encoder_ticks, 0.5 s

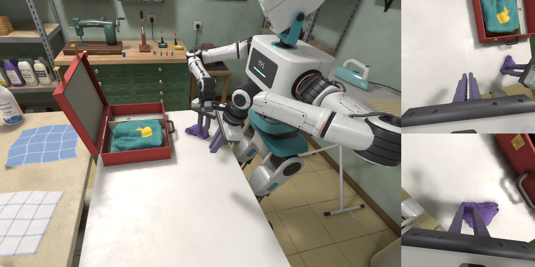R joints 73 23 -89 113 73 -91 49, 351 -43 26, 0 0 -100, 66 -75 0, 24. L joints 121 68 -116 126 -78 68 52, 396 219 170, 16 -26 -95, -7 -96 26, 7. Torso joints 345. Base. Camera 618 729 681, -24 -74 -63, -96 26 7
2884,2309,1032,3338,2884,1016,2603,24,3430,2824,732,3485,1165,2827,2643,7,345,0,0,2048

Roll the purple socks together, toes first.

2872,2309,1023,3329,2869,1027,2597,20,3429,2823,731,3484,1165,2827,2642,8,345,0,0,2048
